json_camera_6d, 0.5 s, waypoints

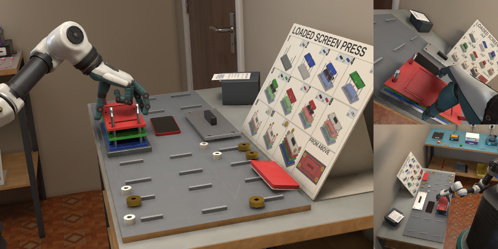R -163 -31 1336, 7 94 34, 97 -15 20, 96, tips 15 -11 123, 24 104 125, 6 105 126, -10 40 61, -22 39 55. Base. Camera 1327, -7 -95 -32
{"arm": {"position": [-0.163, -0.031, 1.336], "rotation": [-0.234, -0.311, 0.921, 0.970, -0.145, 0.197], "gripper": 0.096, "thumb": [0.015, -0.011, 0.123], "index": [0.024, 0.104, 0.125], "middle": [0.006, 0.105, 0.126], "ring": [-0.010, 0.040, 0.061], "little": [-0.022, 0.039, 0.055]}, "base": [0.000, 0.000, 0.000]}

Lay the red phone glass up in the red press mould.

{"arm": {"position": [-0.164, -0.050, 1.329], "rotation": [-0.234, -0.311, 0.921, 0.970, -0.145, 0.197], "gripper": 0.096, "thumb": [0.015, -0.011, 0.123], "index": [0.024, 0.104, 0.125], "middle": [0.006, 0.105, 0.125], "ring": [-0.010, 0.040, 0.065], "little": [-0.021, 0.039, 0.059]}, "base": [0.000, 0.000, 0.000]}
